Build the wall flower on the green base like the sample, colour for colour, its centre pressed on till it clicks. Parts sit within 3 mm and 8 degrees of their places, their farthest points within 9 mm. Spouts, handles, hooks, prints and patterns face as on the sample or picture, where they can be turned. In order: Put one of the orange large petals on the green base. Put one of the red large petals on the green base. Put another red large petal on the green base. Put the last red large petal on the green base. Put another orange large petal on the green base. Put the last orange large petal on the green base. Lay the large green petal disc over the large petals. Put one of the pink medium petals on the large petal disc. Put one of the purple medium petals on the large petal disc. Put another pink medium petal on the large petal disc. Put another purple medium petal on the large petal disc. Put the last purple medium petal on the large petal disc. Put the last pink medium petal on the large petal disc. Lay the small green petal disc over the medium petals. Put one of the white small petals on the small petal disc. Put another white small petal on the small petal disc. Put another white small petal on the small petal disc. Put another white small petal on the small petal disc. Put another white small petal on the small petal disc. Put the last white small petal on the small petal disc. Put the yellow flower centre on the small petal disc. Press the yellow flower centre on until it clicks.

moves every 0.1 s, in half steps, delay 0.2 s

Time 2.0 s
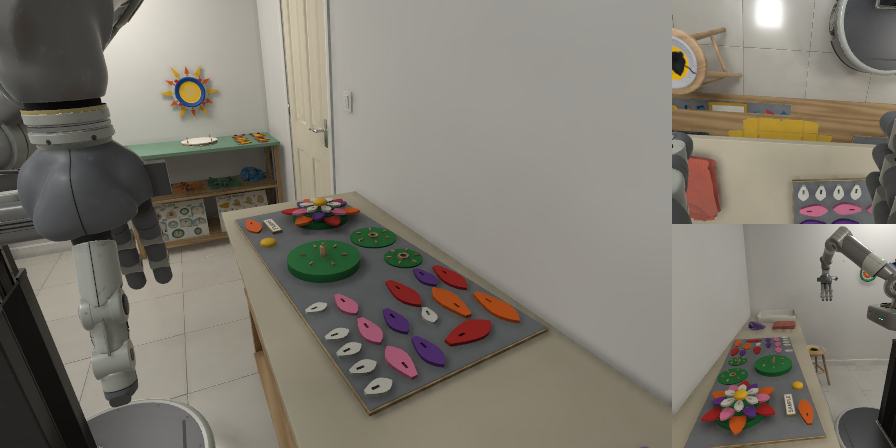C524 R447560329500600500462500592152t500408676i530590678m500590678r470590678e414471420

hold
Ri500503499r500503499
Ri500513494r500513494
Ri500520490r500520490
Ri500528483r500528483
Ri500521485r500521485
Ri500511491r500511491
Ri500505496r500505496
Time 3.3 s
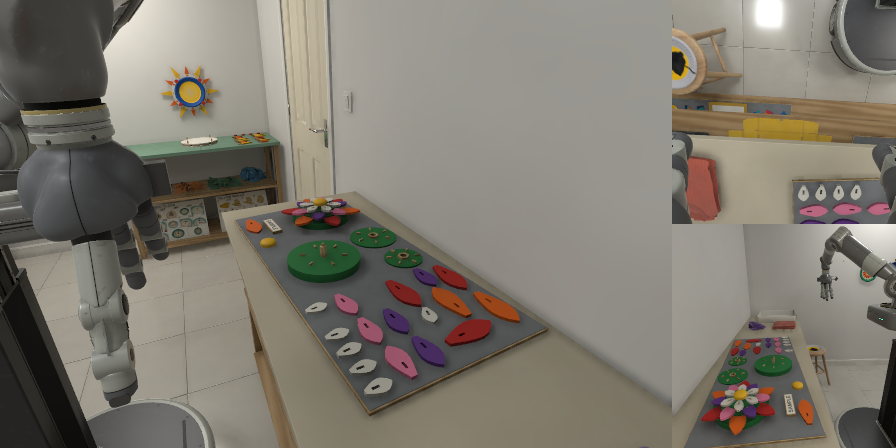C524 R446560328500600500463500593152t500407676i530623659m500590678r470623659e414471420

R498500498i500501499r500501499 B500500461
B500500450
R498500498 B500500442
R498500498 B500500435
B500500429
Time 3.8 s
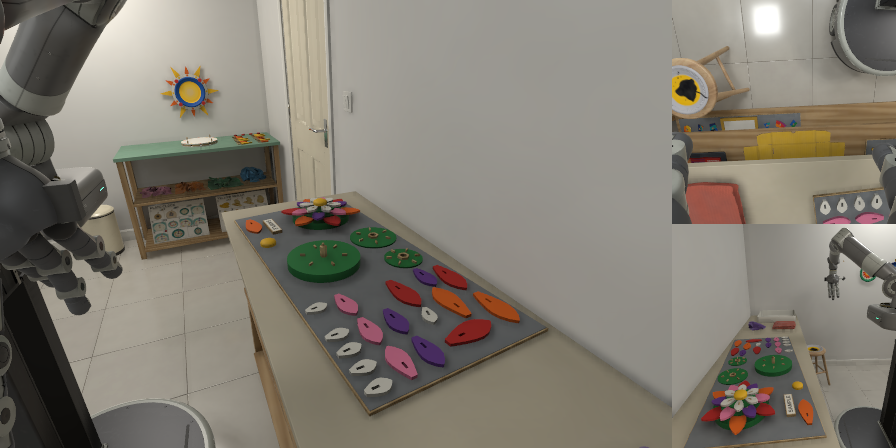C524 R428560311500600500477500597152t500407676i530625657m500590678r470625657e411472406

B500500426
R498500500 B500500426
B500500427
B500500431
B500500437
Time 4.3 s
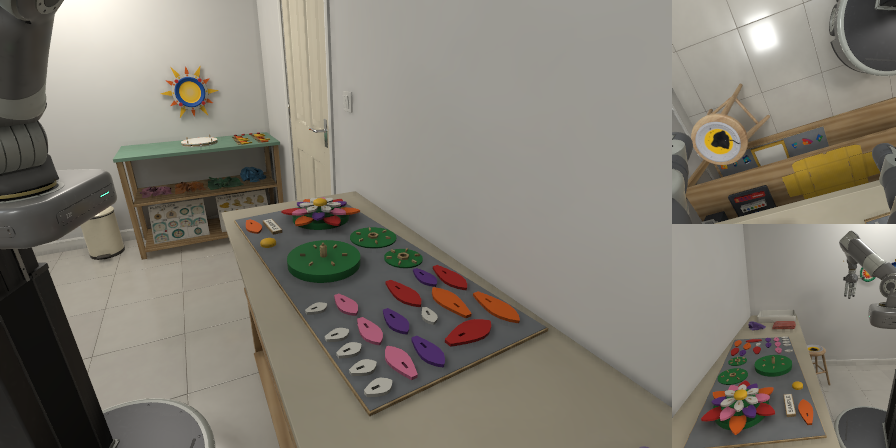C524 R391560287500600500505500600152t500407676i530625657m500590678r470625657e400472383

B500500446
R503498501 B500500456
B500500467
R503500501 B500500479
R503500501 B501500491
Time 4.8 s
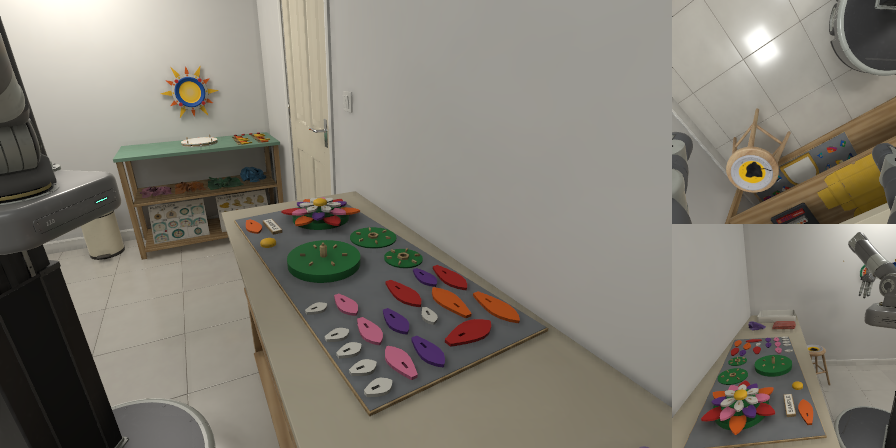C524 R362560277500600500524500597152t500407676i530625657m500590678r470625657e390471370

R504500502 B508500499
B522500501
B536500501
B547500500
B554500500
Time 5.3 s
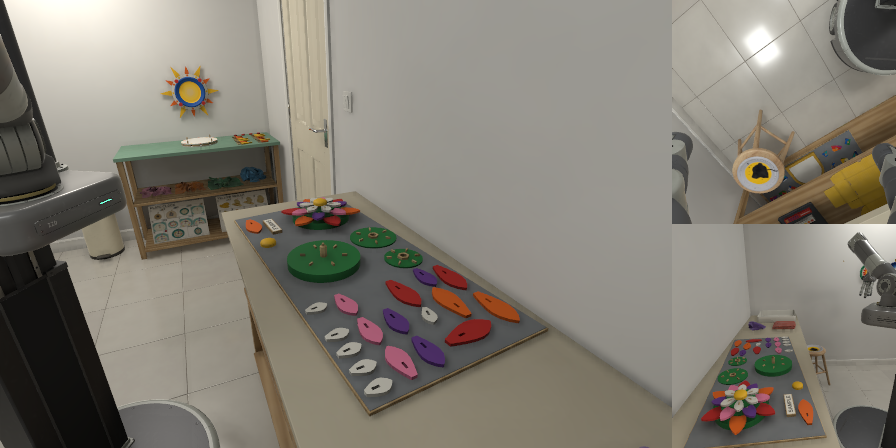C524 R368560275501600500526500597152t500407676i530625657m500590678r470625657e397471367

B556500500
B552500500
B544500500
B532500500
B518500500
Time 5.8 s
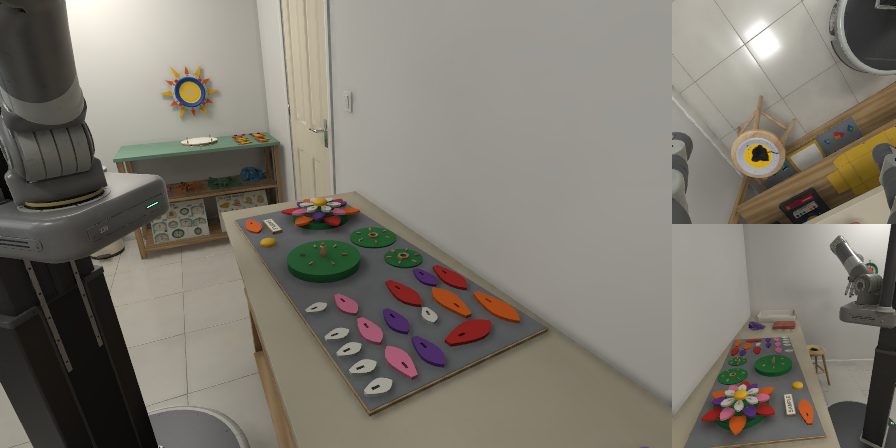C524 R396560267500600500526500597152t500407676i530625657m500590678r470625657e425472359

B506500504
B502500514
B505500530
R507500501 B509500545
B511501557
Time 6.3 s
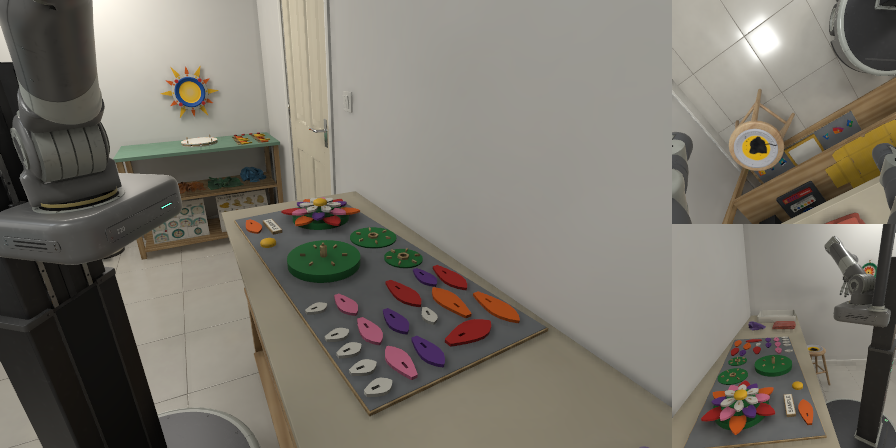C524 R407560267500600500522500598152t500407676i530625657m500590678r470625657e433471361

B512501565
R499498503 B513501568
B513501568
B512501565
B511501557
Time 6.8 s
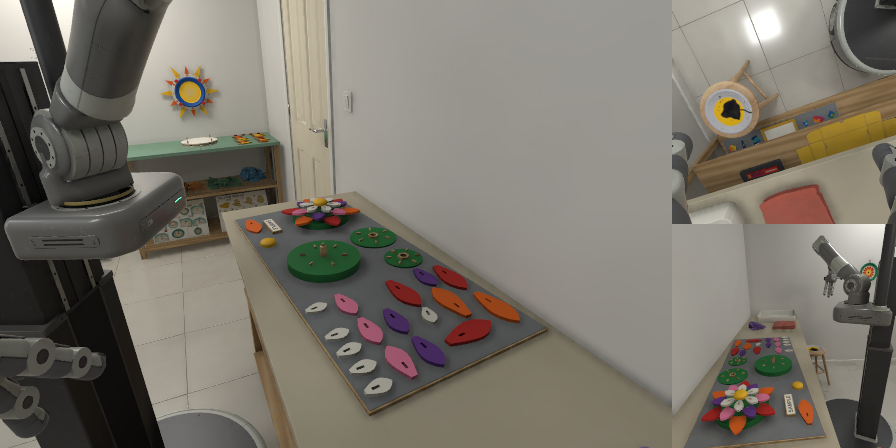C524 R451560281500600500497500600152t500407676i530625657m500590678r470625657e452471378

B509501546
R498500498 B507500533
B504500518
R496500498
R496500496
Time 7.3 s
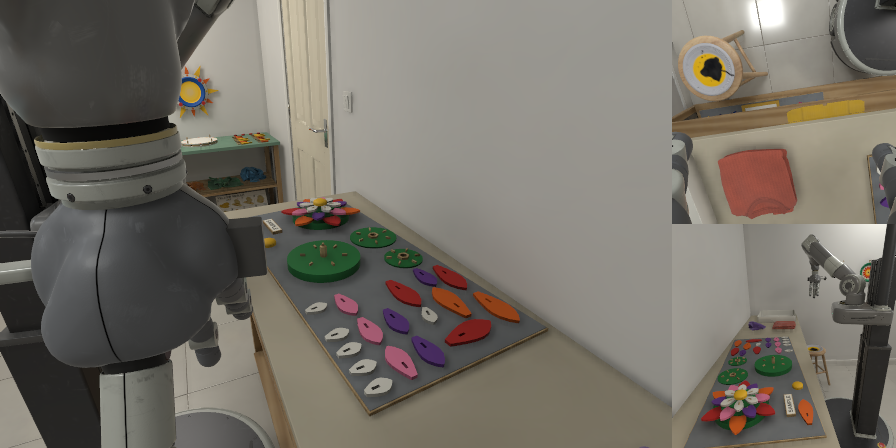C524 R476560296500600500482500598152t500407676i530625657m500590678r470625657e462472392

hold
hold
hold
hold
hold
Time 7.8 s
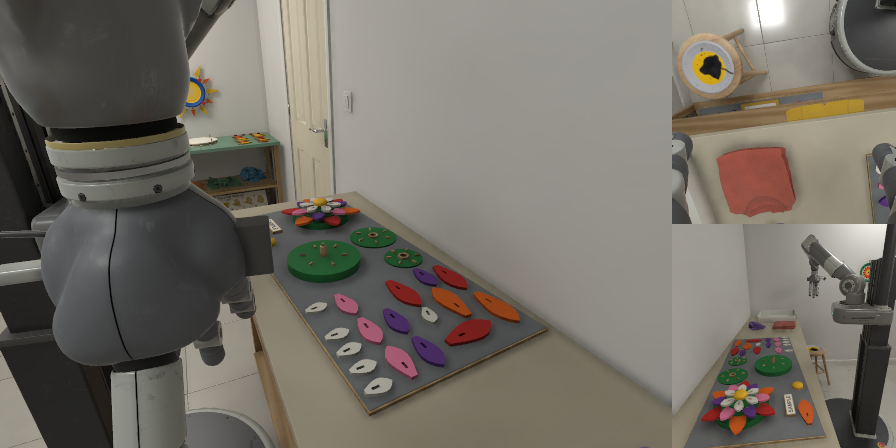C524 R476560295500600500482500598152t500407676i530625657m500590678r470625657e462472391

R502500506500498500500t500508500m500492500
R507500513500496500500t500512500m500488500
R514500525500492500500t500511500m500489500
R523498534500488500500t500509499m500490499
R532498549500482502500t500507499m500489499
R537500561500478502500t500507499m500489499
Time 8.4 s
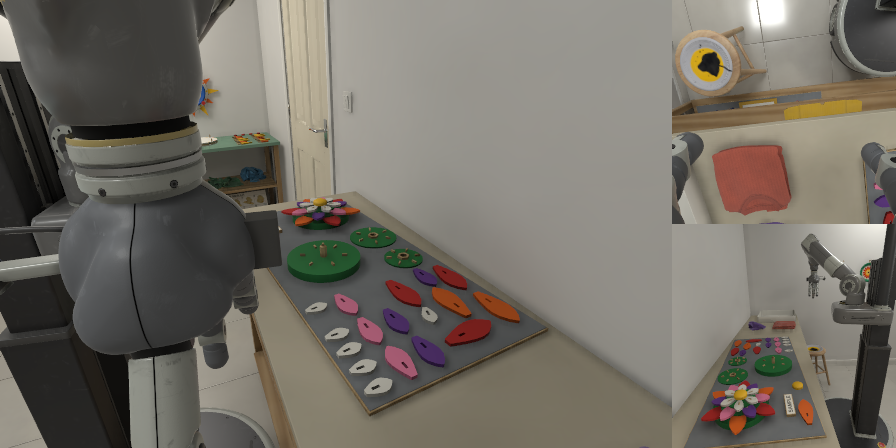C524 R478560299500600500477500597135t500419676i530625657m500578679r470625657e462470395

R546500574500474502500t500507500m500488500
R551500584500470502500t500507500m500487500
R556504594500468502500t500508500m500487500
R561508601500466502500t500509500m500487500
R565514603500464502500t500509500m500487497
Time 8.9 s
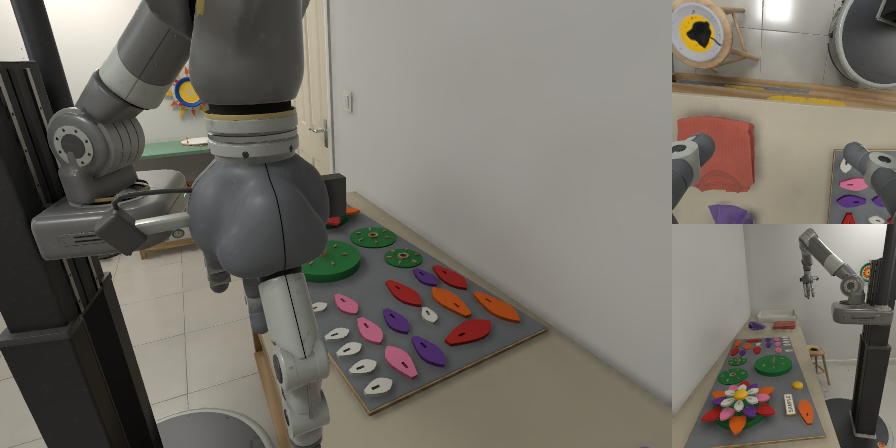C524 R492561321499600499451500587103t500430676i530625657m500557678r470625657e462464412

R565520603500464502500t500509500m500488492
R563526601500464502500t500509500
R563530603500464502500t500510500m500495493
R563536603500464502500t500510500m500496494
R563540603500464500500t500510498e500506542
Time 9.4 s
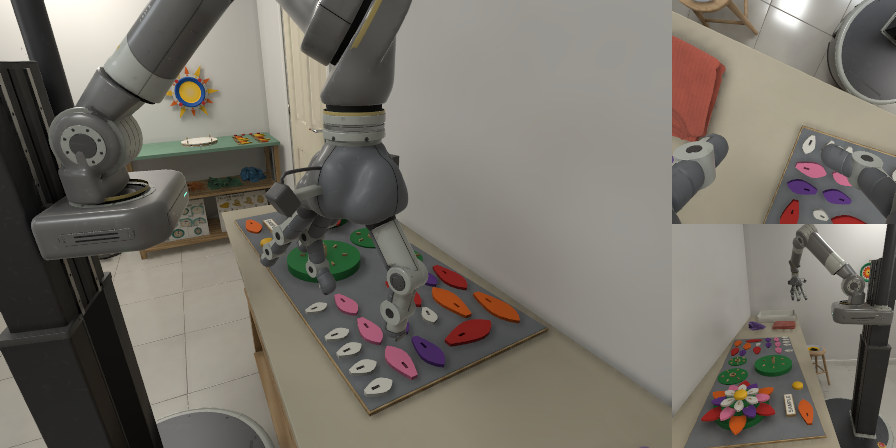C524 R509567350497600498424499565074t500443676i530625657m500540670r470625657e461462429

R563542603500464500500t500511491m500499497e501508540
R563544603498464500500t500512487
R563550603498464500500t500508498i500498502m500493497r500498502
R563552603500464500500t500499501i500500499m500501500r500500499
R563552601500464500500t500501496i500500499r500500499
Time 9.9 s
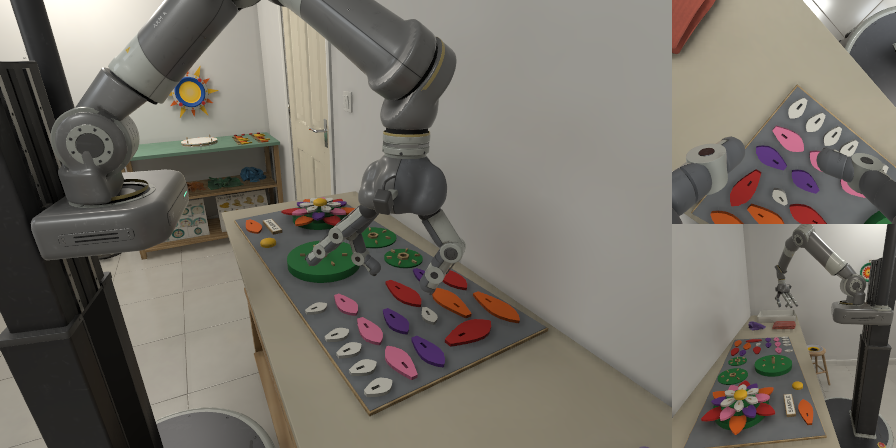C524 R525578376497600495408499538055t500458667i530624657m500537665r470624657e463467441

R563552601498464500500t500504497i500499501m500496499r500499501
R563554603498464500500t500499498i500501499m500501500r500501499
R563554603500464498500t500500499m500499500
R561554601500464498500t500499497i500501499m500504501r500501499
R561554599498464498500
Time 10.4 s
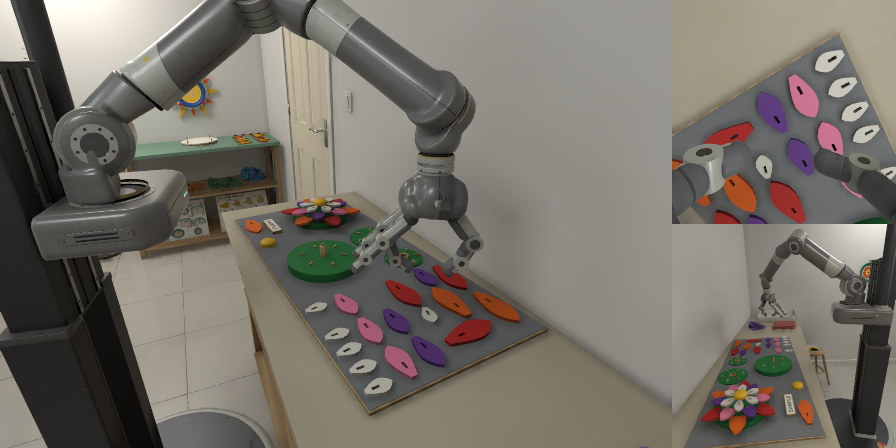C524 R543592404498600493400498504051t500460666i530624658m500535664r470624658e468478451

R558552597498466498500
R556550590500468498500
R549548576500472498500
R542546565500476498500
R533542553500482498500
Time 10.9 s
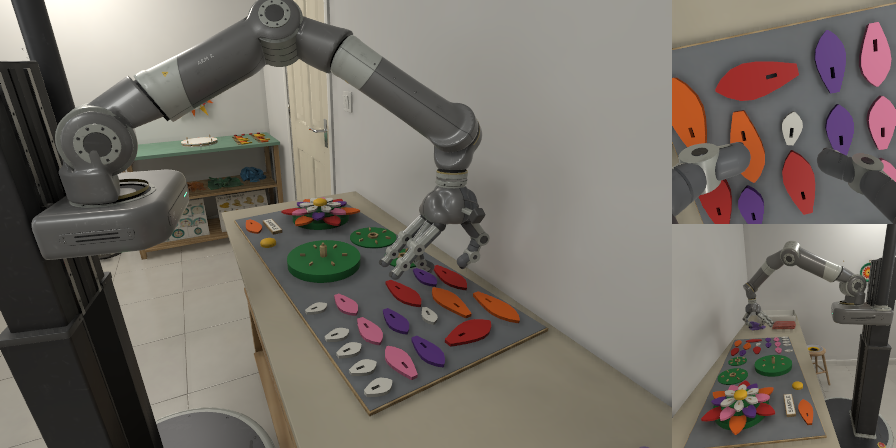C524 R560608433500600491405498470054t500460662i530625656m500537664r470625656e474494459

R525538540500486498500
R516534525502490498500
R509530515502494498500
R504524506
R502518502
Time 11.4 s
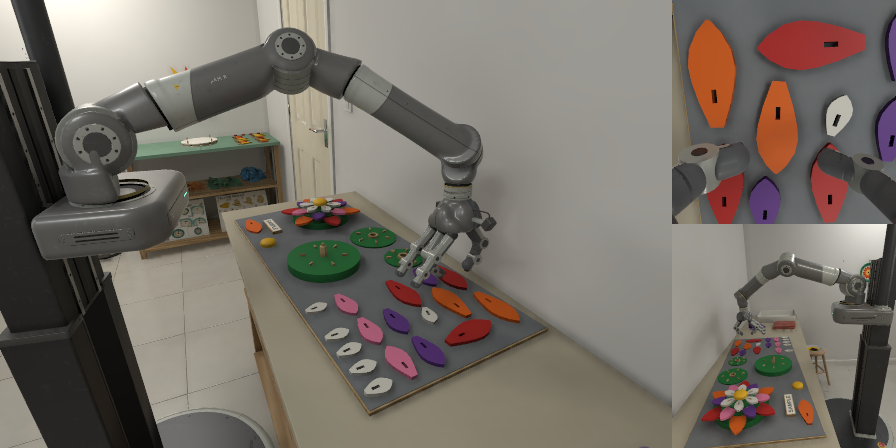C524 R566618443502600491409498458054t500460662i530625656m500537664r470625656e478504460

R500514498
R500508498
hold
R500500500
hold
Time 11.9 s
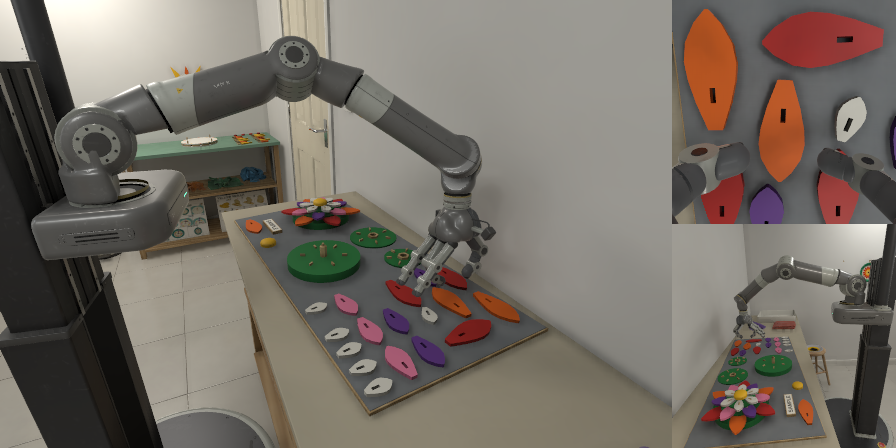C524 R566622443502600492409499458054t500460662i530625656m500537664r470625656e479506460

hold
R500514500
R498528502
R498534502
R498532502
R500532500
R500532500
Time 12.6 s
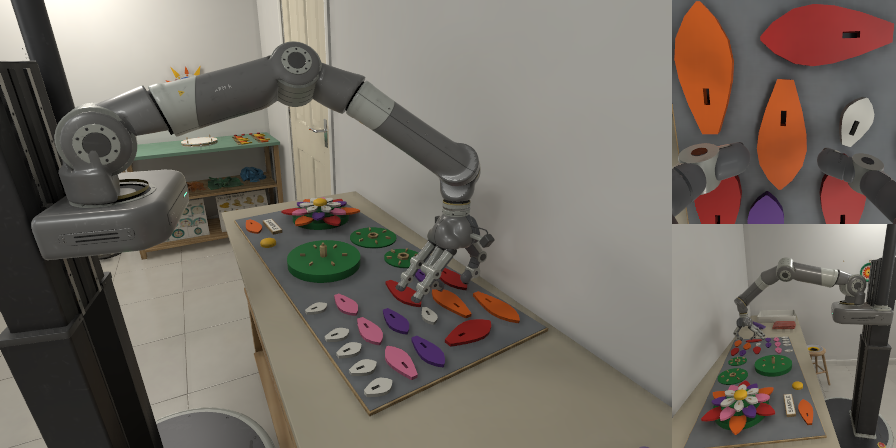C524 R566628443502600492409498458054t500460662i530625656m500537664r470625656e480511460

R500528500
R500522500500500500500
R498518500
R500518500
R500512500
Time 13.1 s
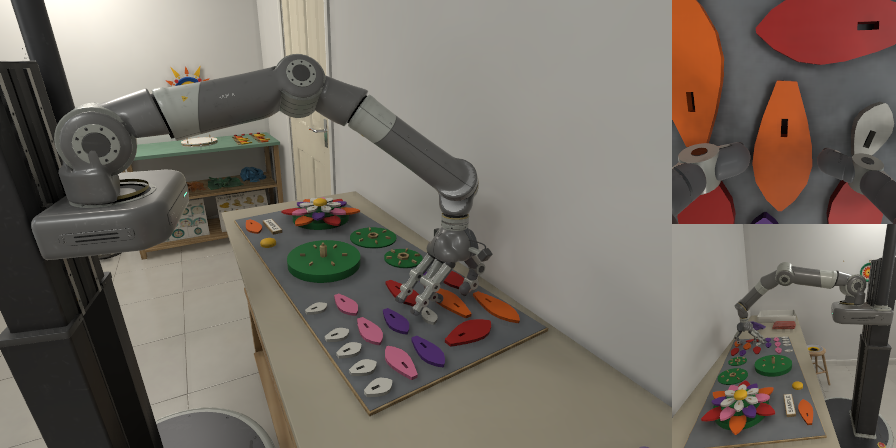C524 R566636443502600491409498458054t500460662i530625656m500537664r470625656e481516460

R500510498t500503497m500496496
Rt500505496m500495496
R500504498t500505496
Rm500496499
Rt500498501m500500499
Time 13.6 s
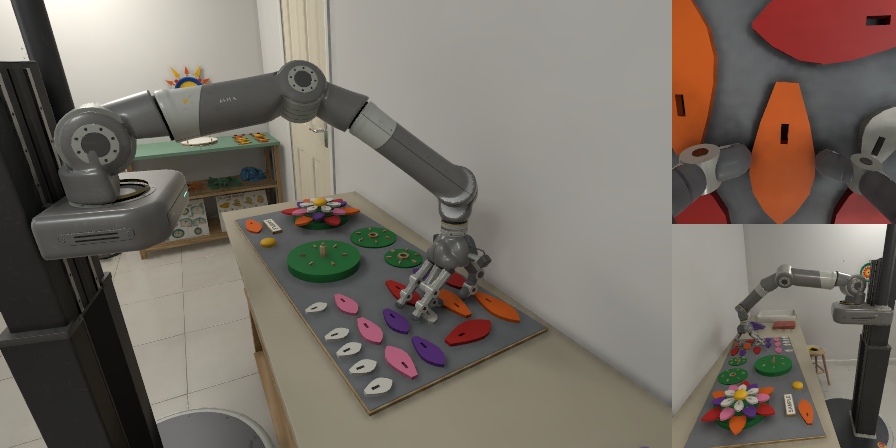C524 R566639443502600492409498458046t500464659i530625656m500533661r470625656e481518460

R498498500t500499501i500497503m500497498r500497503
Rt500501501i500493506m500496498r500493506
Rt500503499i500493506m500496499r500493506
Ri500492506r500492506
Ri500492506r500492506
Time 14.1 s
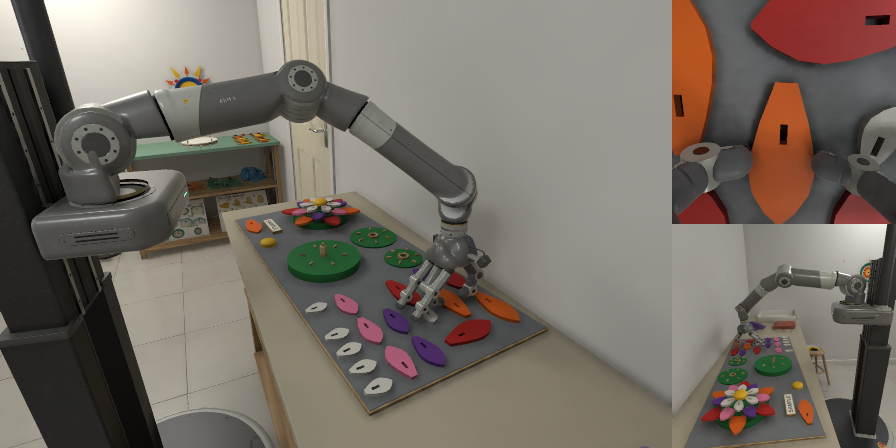C524 R566638443502600492409498458045t500464659i530619661m500532659r470619661e481517460

R500490500i500492506r500492506
R500478500i500492505r500492505
R493460507i500493504m500496499r500493504
R483446515
R468436529i500496502r500496502
